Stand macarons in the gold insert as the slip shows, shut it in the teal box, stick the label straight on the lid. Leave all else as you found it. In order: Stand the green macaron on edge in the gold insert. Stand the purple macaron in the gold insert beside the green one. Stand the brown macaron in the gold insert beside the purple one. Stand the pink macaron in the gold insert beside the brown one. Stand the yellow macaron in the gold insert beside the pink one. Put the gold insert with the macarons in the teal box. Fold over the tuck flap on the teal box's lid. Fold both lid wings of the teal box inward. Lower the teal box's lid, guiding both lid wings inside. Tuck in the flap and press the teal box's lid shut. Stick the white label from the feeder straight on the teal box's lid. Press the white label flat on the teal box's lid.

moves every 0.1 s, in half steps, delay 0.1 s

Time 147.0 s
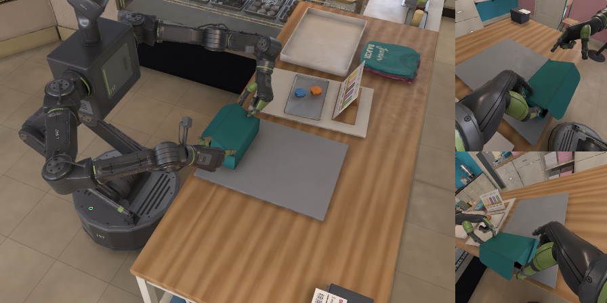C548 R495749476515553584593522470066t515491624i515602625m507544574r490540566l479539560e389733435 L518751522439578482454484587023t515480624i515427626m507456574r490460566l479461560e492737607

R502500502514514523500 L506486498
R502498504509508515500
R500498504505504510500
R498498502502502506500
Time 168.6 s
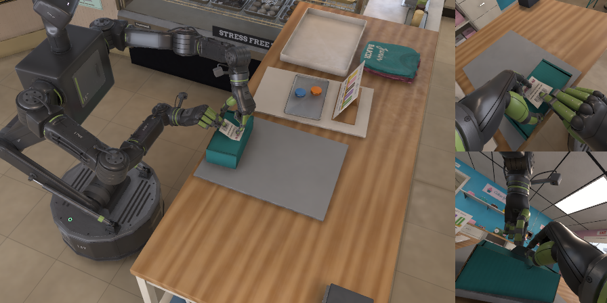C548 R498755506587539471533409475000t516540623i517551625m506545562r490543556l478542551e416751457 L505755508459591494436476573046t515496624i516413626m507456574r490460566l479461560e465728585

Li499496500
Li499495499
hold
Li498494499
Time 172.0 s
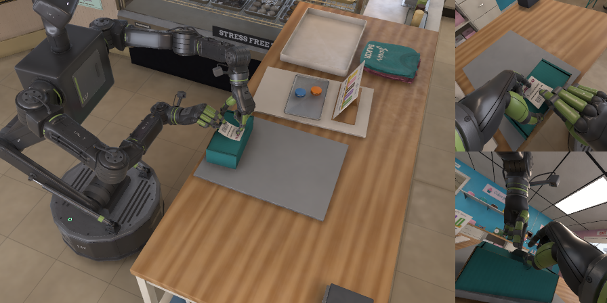C548 R497754506587539471533409475008t516530624i516563625m507544574r490540566l479539559e416750456 L505755508459591494436476573048t515496624i515411625m507456574r490460566l479461560e465728585

hold
R488498503 Li498490499
R478498508 Li498491499
R472496508
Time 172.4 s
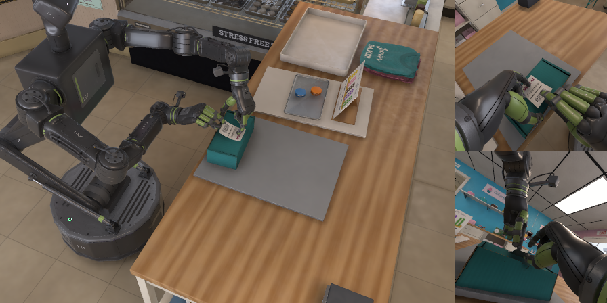C548 R496754507587539471533409475007t515532624i516563625m507544574r490540566l479539559e416750456 L505755508459591494436476573048t515496624i515409625m507456574r490460566l479461560e465728585

R470494502502500500500 Li498491499
R461484487502498504500e486486473 Li498492499
R454472469503494510500 L500510502
R460458449505490520500 L498498502
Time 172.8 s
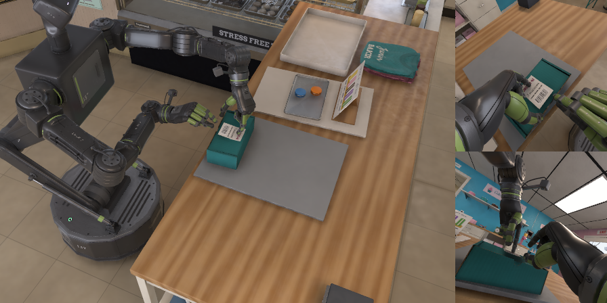C548 R490753507587541472534409474006t515532624i516563625m507544574r490540566l479539559e414750454 L505755508459591494436476573048t515496624i515409625m507456574r490460566l479461560e465728585

R469450434508484528500t500494500i499506500e434448416 L500488502
R475450432508482531500t500482500i499518500e424442417 L508488499i499495500
R480456437508482531500t500479500i499521500e423440429 L510494497i501504501
R484464445510482531500i500515500 L506508498i502508501
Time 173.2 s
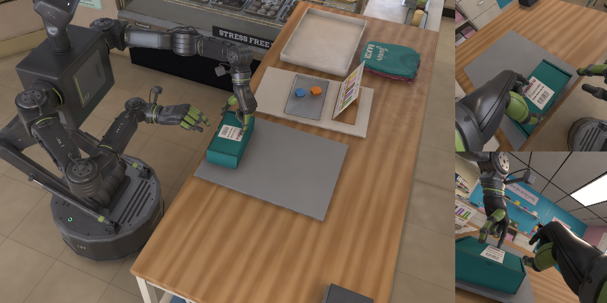C548 R482743492579560484555421475023t515521625i515574626m507544574r490540566l479539559e401740437 L507754508458591495436474572052t515496624i513401624m507456574r490460566l479461560e464726584

R490466449510482531500 L502518502i502508501
R492470450508482531500 L500516504i501505500
R496472450508482531500 L498512504i501505501
R496474450510482531500 L496500504i500505501
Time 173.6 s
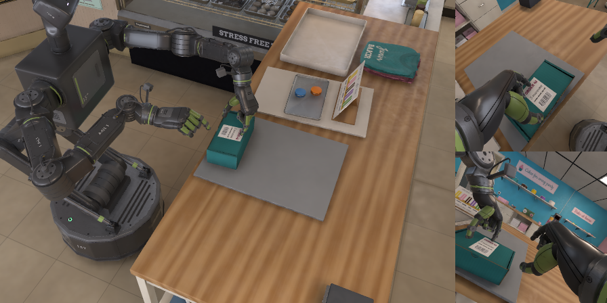C548 R480737481564577498575437480039t515510624i515584626m507544574r490540566l479539559e386729427 L508755507460591494436476573049t515496624i516408625m507456574r490460566l479461560e464726582

R497474452510484531500 L492488505
R495476460508486526500 L473488512i499504500
R494482474505488518500 L455494517i499500500e511516547
R495490490503494510500 L465512517i500498500e509518539
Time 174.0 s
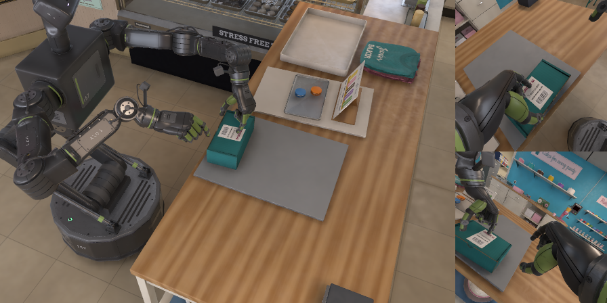C548 R479733472546588510588455486040t515509624i515584626m507544574r490540566l479539559e378723424 L504753508459591495436475572046t515496624i515413626m507456574r490460566l479461560e465727584

Re498492500 L484520507
L496516502
L498510502
L498498502i500498499
